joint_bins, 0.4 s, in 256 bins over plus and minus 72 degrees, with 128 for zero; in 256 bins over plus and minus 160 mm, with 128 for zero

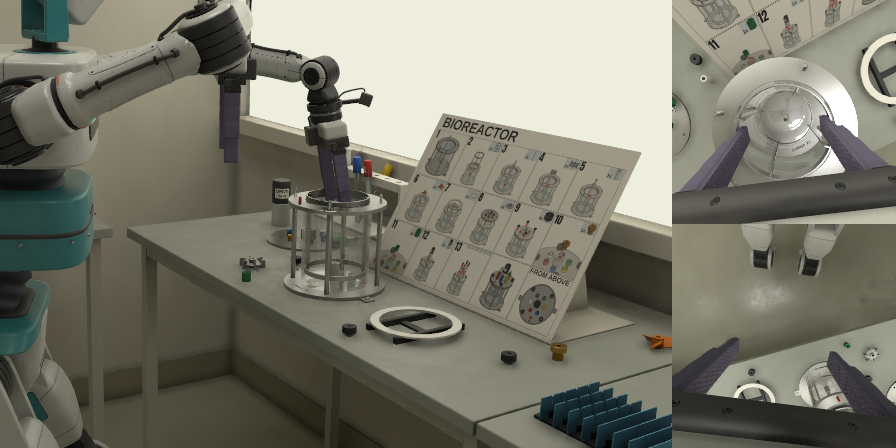R joints 115 9 -84 91 -65 98 -94, 372 26 318, 0 0 -100, 0 100 0, 128. L joints 105 33 -108 74 98 -77 45, 607 227 181, 18 1 -98, 9 -100 0, 102. Torso joints 348. Base. Camera 260 -1664 607, 17 95 -24, 98 -17 4

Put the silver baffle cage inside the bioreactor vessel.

128 128 128 128 128 128 128 255 126 128 128 128 126 130 129 183 128 128 128 128
